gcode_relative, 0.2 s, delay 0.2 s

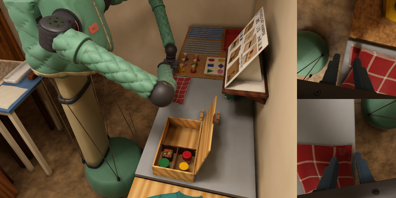R 453 169 60, -3 3 -100, -99 -16 2, 32. L 437 432 38, -4 0 -100, 100 -1 -4, 26. Base. Camera 801 -1072 1129, -27 71 -65, 96 28 -10

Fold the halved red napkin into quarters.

T1 G91 G1 X22.4 Y0.0 Z1.3 A1.6 B0.4 C14.0 S38.7
T2 G91 G1 X0.0 Y-44.0 Z2.6 A0.0 B-0.5 C-11.4 S35.7
